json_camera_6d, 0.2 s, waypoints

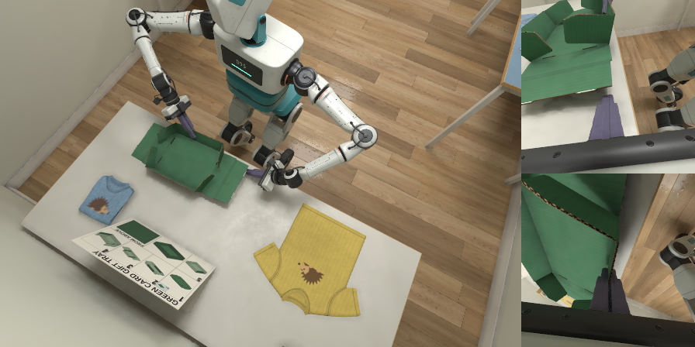R -308 -178 1278, 39 76 53, 47 -65 60, 2. L -52 -6 1261, -69 -10 72, 46 -82 34, 0. Base. Camera 1196, 3 -36 -93
{"right": {"position": [-0.308, -0.178, 1.278], "rotation": [-0.794, -0.016, 0.607, 0.468, -0.653, 0.596], "gripper": 0.002}, "left": {"position": [-0.052, -0.006, 1.261], "rotation": [-0.554, -0.565, -0.612, 0.464, -0.819, 0.336], "gripper": 0.000}, "base": [0.000, 0.000, 0.000]}

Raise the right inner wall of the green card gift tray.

{"right": {"position": [-0.308, -0.178, 1.278], "rotation": [-0.793, -0.015, 0.610, 0.470, -0.652, 0.595], "gripper": 0.000}, "left": {"position": [-0.069, -0.014, 1.265], "rotation": [-0.553, -0.565, -0.612, 0.464, -0.819, 0.338], "gripper": 0.000}, "base": [0.000, 0.000, 0.000]}
